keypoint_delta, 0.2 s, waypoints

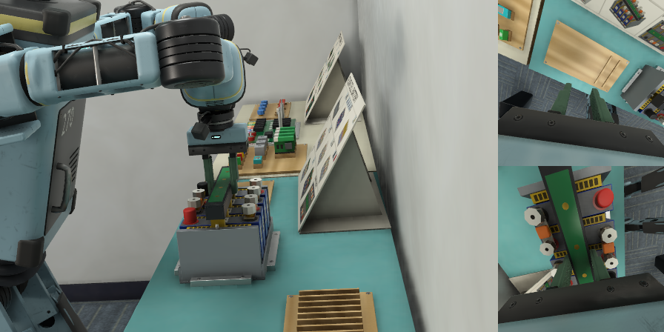R -88 431 1454, 0 100 0, -100 0 8, 33. L -94 368 1807, -1 100 0, 14 0 -99, 36. Base. Camera 572, -2 26 97, 100 9 0

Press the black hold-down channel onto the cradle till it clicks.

R501519500490501502510501501 L499500500502499500502499500 B500500500
